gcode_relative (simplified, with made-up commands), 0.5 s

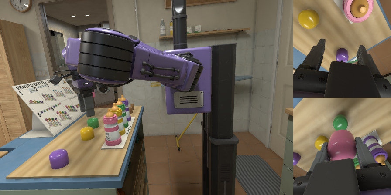R 512 -21 198, 0 -1 -100, -42 -91 0, 56. L 427 202 167, -1 0 -100, -64 77 0, 72. Base. Camera 137 784 344, 10 -97 -23, -99 -8 -8

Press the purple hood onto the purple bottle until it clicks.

T1 G91 G1 X-72.2 Y87.3 Z5.4 A0.0 B0.0 C0.0 S46.3
T2 G91 G1 X39.4 Y40.2 Z-26.9 A0.3 B-0.3 C45.2 S71.5
